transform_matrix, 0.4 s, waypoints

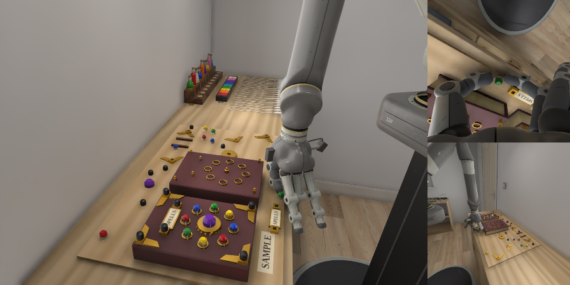R 368 -90 12, 0 0 -100, -6 100 0, 21, tips 0 -23 158, 30 122 160, 0 21 160, -30 122 160. Base. Camera 707 467 502, -22 -85 -47, -97 24 3
matrix: -0.998 -0.062 0.004 0.368 -0.062 0.998 -0.001 -0.090 -0.004 -0.001 -1.000 0.012; gripper: 0.021; thumb: 0.000 -0.023 0.158; index: 0.030 0.122 0.160; middle: 0.000 0.021 0.160; ring: -0.030 0.122 0.160
base: 0.000 0.000 0.000

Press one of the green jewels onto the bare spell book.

matrix: -0.998 -0.063 0.003 0.372 -0.063 0.998 0.001 -0.089 -0.003 0.000 -1.000 0.017; index: 0.030 0.126 0.156; ring: -0.030 0.126 0.156
base: 0.000 0.000 0.001
